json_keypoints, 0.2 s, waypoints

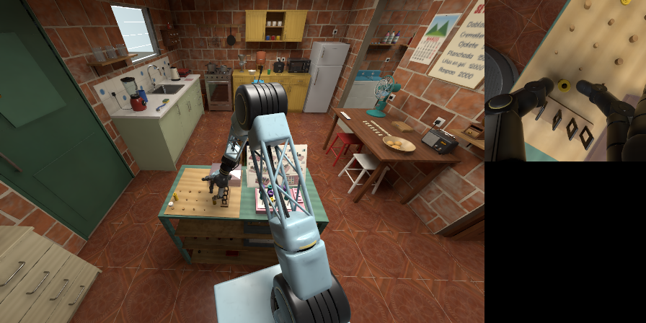R 670 186 968, -4 45 -89, 98 21 6, 33, tips 0 -29 175, 30 122 160, 0 27 178, -30 125 157. Base. Head -15 41. Camera 22 181 1766, 73 -20 -65, -27 -96 0
{"arm": {"points": [675.3, 132.1, 1075.3, 644.6, 180.2, 966.5, 696.1, 191.2, 969.6], "thumb": [0.0, -29.0, 175.4], "index": [30.3, 121.8, 159.6], "middle": [0.0, 27.1, 178.3], "ring": [-30.3, 124.9, 156.9]}, "base": [0.0, 0.0, 0.000], "head": [-0.268, 0.708]}

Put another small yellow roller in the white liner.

{"arm": {"points": [670.7, 150.3, 1083.4, 644.8, 182.1, 967.5, 696.5, 193.2, 971.2], "thumb": [0.0, -29.1, 175.3], "index": [30.3, 126.1, 155.4], "middle": [0.0, 27.5, 178.3], "ring": [-30.3, 124.9, 157.1]}, "base": [-0.1, 0.0, 0.000]}
